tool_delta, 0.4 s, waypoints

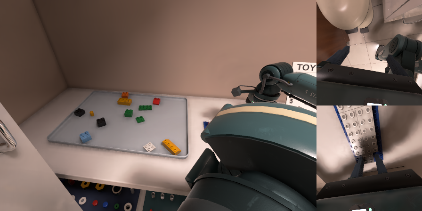R 344 383 400, 2 100 0, 14 0 99, 33. L -262 679 -237, -8 99 -10, 53 13 84, 110. Base. Head -50 36. Camera 1207, 0 58 81, 100 0 0

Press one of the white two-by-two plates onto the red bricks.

R501500495501500500507 L500500500500501500500 E500500
